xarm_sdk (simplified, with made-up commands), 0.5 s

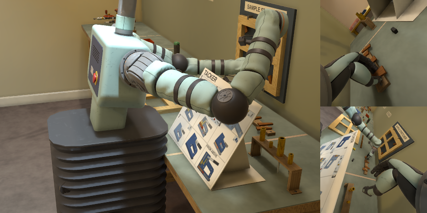R 432 -281 323, 0 0 -100, 50 87 0, 42, tips 13 12 104, 18 66 105, 3 67 105. L 610 79 27, 0 -3 -100, 3 100 -3, 16, tips 13 -24 104, 18 -53 105, 3 -53 105. Base. Camera -225 -1325 693, 27 89 -37, 96 -30 0
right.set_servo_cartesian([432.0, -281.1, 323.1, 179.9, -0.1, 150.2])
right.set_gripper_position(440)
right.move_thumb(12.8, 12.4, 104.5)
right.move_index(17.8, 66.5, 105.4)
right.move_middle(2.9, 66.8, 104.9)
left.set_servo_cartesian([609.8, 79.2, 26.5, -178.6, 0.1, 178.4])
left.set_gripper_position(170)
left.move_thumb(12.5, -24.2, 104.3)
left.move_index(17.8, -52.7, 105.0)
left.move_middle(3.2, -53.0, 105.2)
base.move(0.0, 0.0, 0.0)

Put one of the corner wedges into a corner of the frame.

right.set_servo_cartesian([432.3, -281.0, 323.0, 179.9, -0.1, 150.2])
right.set_gripper_position(438)
right.move_thumb(12.7, 12.5, 104.5)
right.move_index(17.7, 66.2, 105.4)
right.move_middle(3.0, 67.4, 104.8)
left.set_servo_cartesian([599.6, 78.7, 25.6, -178.4, 0.1, 178.4])
left.set_gripper_position(4)
left.move_thumb(13.6, -32.0, 102.3)
left.move_index(17.9, -48.5, 103.6)
left.move_middle(3.2, -51.4, 104.3)
base.move(0.0, 0.1, 0.0)
